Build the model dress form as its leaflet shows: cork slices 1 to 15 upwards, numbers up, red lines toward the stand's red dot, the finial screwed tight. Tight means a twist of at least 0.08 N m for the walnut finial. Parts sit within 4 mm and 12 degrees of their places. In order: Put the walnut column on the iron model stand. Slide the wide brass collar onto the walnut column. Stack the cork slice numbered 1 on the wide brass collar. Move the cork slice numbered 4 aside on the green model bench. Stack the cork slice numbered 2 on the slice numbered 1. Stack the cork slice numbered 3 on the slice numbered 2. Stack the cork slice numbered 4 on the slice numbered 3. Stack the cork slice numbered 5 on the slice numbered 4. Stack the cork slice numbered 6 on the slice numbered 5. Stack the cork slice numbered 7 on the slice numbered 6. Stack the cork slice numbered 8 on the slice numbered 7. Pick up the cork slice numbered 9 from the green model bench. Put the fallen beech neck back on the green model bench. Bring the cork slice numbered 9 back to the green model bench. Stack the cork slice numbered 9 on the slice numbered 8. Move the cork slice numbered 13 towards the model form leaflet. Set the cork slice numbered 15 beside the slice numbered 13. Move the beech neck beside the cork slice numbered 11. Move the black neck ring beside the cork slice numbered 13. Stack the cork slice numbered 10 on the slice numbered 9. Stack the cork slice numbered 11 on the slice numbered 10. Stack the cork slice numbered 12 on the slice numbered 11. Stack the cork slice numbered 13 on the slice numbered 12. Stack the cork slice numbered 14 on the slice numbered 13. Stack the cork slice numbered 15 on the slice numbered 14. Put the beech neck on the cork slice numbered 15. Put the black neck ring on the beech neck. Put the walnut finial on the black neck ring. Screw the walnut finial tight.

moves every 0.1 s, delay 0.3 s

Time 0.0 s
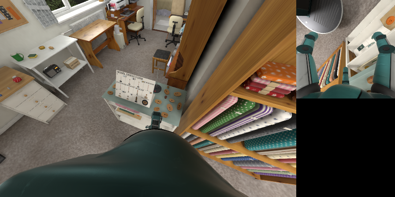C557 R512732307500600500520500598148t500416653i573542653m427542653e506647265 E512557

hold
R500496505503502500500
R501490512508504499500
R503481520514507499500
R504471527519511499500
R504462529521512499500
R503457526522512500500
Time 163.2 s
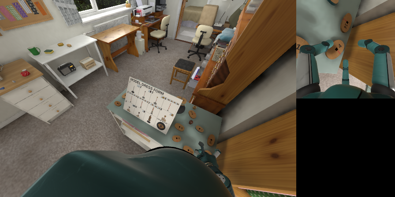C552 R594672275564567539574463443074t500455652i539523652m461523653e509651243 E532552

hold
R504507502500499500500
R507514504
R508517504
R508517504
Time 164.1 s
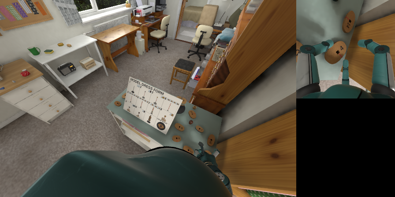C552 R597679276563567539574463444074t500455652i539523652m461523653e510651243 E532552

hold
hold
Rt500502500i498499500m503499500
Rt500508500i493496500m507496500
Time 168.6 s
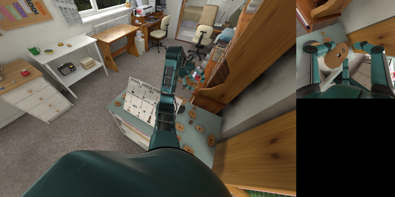C552 R568602359569568474495469405056t500462652i529516651m467519652e521609315 E532552

hold
R500500501
hold
hold
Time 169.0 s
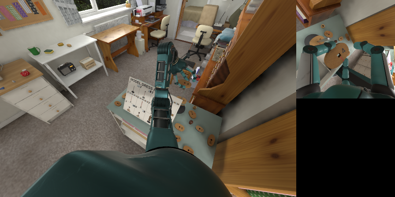C552 R560603362564568466488464407056t500462652i529516651m467519652e516604319 E532552

hold
R509501506
R517501512
R520502515
R519503514500500500500
R515503511
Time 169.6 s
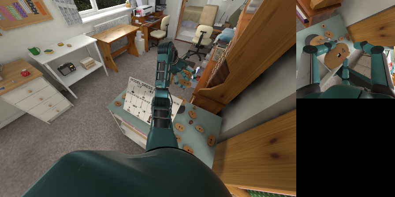C552 R561603363564568466488465407056t500462652i529516651m467519652e517603319 E532552

R510501507
R505501503
R502501502
R501503501
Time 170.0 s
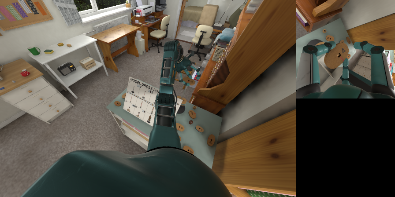C552 R569604368564568465488464407056t500462652i529516651m467519652e521599320 E532552

R500504500
R500507500
R499509500
R500511500
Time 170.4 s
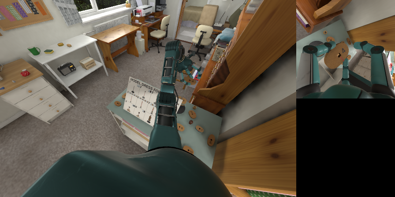C552 R571605370564568466488464407056t500462652i529516651m467519652e522598321 E532552

R500512500
R500514500
R500517500
R500524500
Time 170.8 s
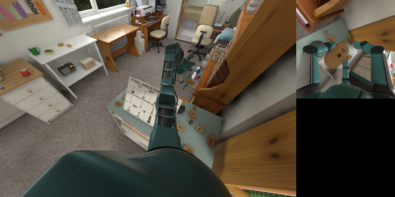C552 R571609370564568466488464407056t500462652i529516651m467519652e521600320 E532552

R500530500
R500530500
R500525500500500501500
R501516499502500504500
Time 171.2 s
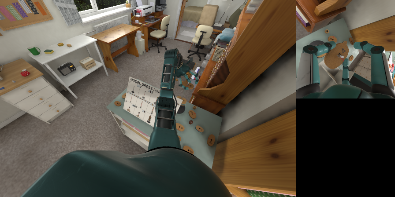C552 R571616370564568466488464407056t500462652i529516651m467519652e521605318 E532552

R502509498505500509500
R504505498509500516500
R506503497512500522500
R506502497513500525500
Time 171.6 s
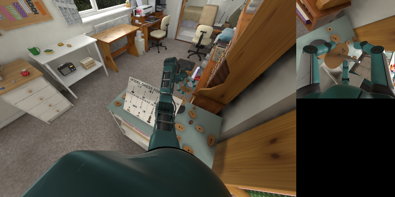C552 R571627369563570466489465407056t500462652i529516651m467519652e521610314 E532552

R506502497514500525500
R505502497514500524500
R505503497513500524500
R504504497513500525500
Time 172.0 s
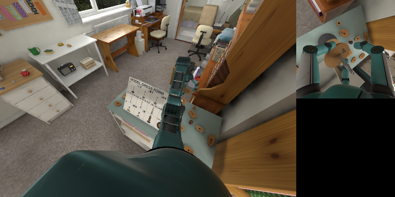C552 R572629369539589479498478402056t500462652i529516651m467519652e531610312 E532552

R504504498513500525500
R504505498514499525500
R503505498514499525500
R502506498513500525500
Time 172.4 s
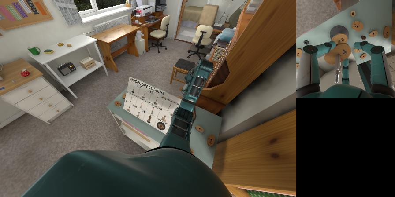C552 R573631368505600498502498400056t500462652i529516651m467519652e543611305 E532552

R502505499512500522500
R501501500506500509500
R500497501498500496500
R498499501495500491500
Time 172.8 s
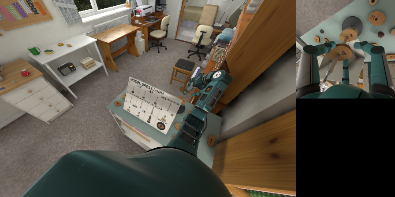C552 R573633368465592519499520402056t500462652i529516651m467519652e554614295 E532552

R498503501495500491500
R499513500497500494500
R500521500
R500533500
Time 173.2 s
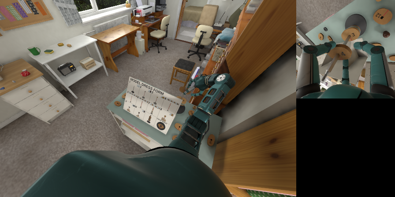C552 R573633368467592519499520402056t500462652i529516651m467519652e553614296 E532552

R500538500
R499535500
R500527500
R500519500
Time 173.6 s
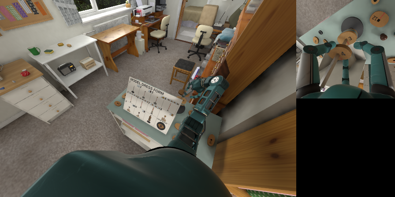C552 R573644368471594516500517401056t500462652i529516651m467519652e550619294 E532552

R500514500
R500510500
R500509500
R500505500
